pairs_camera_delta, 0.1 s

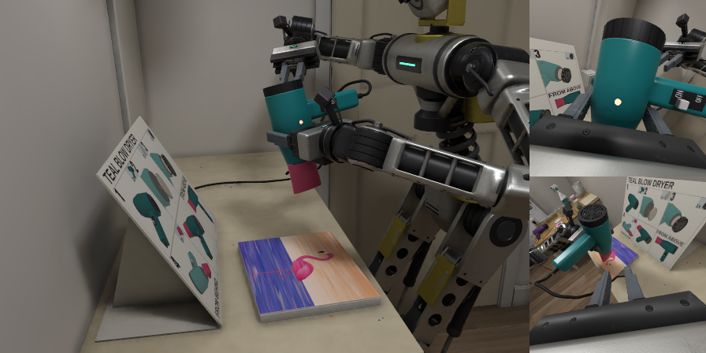R 59 -211 1043, -16 80 -58, -93 7 37, 24. L 50 -88 888, -56 -21 80, 82 -29 50, 77. Base. Camera 1248, -4 -95 -32

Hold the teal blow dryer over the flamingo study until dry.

R: position x=+0 y=+0 z=+0 | L: position x=+2 y=+4 z=-9 rotation rx=-1.3 ry=+0.8 rz=-0.5 grip=-10 | base forward=+0 left=+0 turn_left=+0.0
